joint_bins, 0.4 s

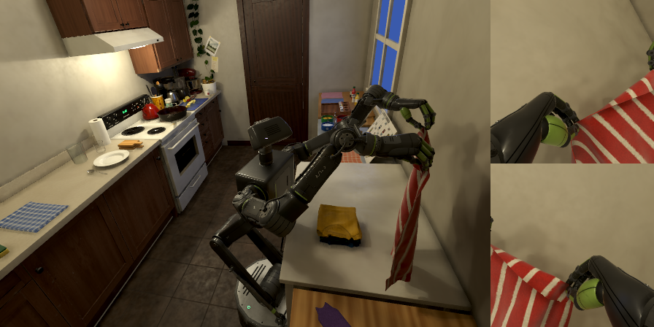R joints 121 34 -67 75 72 -64 38, 598 -135 1391, 58 33 -75, 76 11 64, 0, tips 16 45 122, 21 58 126, 4 54 124, -12 52 121, -28 53 109. L joints 116 32 -58 76 67 -69 36, 596 131 1387, 58 -31 -75, -76 13 -64, 0, tips 15 -42 123, 22 -54 125, 5 -54 125, -13 -49 122, -28 -52 109. Torso joints 358. Base. Camera 565 -905 1795, -52 70 -49, 84 54 -11

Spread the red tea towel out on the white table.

128 128 129 129 128 128 128 0 128 128 128 128 128 128 128 128 128 128 128 128 128 128 128 128 128 128 129 128 128 128 0 128 128 128 128 128 128 128 128 128 128 128 128 128 128 128 156 128 128 128
